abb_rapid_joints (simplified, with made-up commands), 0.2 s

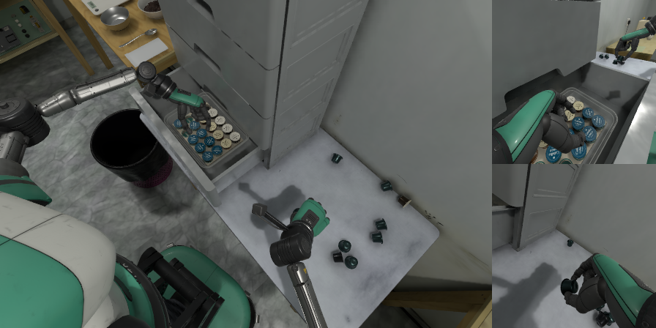R joints 30 61 -40 131 24 -71 69, 472 -192 111, 13 12 -98, 98 -14 12, 12, tips 15 27 124, 15 65 125, 7 44 63, -10 42 56, -22 41 51. L joints 66 60 -67 82 122 -61 -28, 516 219 119, -34 -41 -85, -73 68 -3, 26, tips 16 -19 124, 15 -75 125, 6 -43 74, -10 -40 66, -21 -39 59. Torso joints 234. Base. Camera 235 -205 850, 33 28 -90, 60 -80 -3
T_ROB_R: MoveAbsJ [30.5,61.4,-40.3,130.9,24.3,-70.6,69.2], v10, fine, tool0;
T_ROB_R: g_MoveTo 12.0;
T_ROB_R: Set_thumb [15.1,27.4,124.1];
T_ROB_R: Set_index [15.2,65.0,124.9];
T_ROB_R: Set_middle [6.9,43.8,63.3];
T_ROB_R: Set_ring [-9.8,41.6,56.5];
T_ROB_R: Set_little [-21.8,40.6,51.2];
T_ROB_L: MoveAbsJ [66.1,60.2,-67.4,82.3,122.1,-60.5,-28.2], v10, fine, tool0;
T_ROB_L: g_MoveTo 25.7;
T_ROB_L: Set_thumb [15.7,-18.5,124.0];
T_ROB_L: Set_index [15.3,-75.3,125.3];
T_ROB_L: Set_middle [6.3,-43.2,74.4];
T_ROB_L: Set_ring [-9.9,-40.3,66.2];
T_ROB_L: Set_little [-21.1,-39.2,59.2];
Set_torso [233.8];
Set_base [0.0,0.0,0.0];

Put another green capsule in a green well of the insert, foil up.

T_ROB_R: MoveAbsJ [29.7,60.0,-39.8,133.4,23.9,-65.7,72.5], v300, fine, tool0;
T_ROB_R: g_MoveTo 0.0;
T_ROB_R: Set_thumb [16.0,37.5,120.8];
T_ROB_R: Set_index [16.6,55.2,122.2];
T_ROB_R: Set_middle [6.9,44.8,62.6];
T_ROB_R: Set_ring [-9.8,42.5,55.6];
T_ROB_R: Set_little [-21.8,41.6,50.3];
T_ROB_L: MoveAbsJ [66.3,61.2,-67.1,83.7,124.9,-60.9,-19.8], v150, fine, tool0;
T_ROB_L: g_MoveTo 26.0;
T_ROB_L: Set_thumb [15.8,-18.4,124.0];
T_ROB_L: Set_index [15.3,-75.1,125.2];
T_ROB_L: Set_middle [6.3,-43.2,74.5];
T_ROB_L: Set_ring [-10.0,-40.0,65.8];
T_ROB_L: Set_little [-20.7,-39.2,59.3];
Set_base [0.2,0.2,0.0];
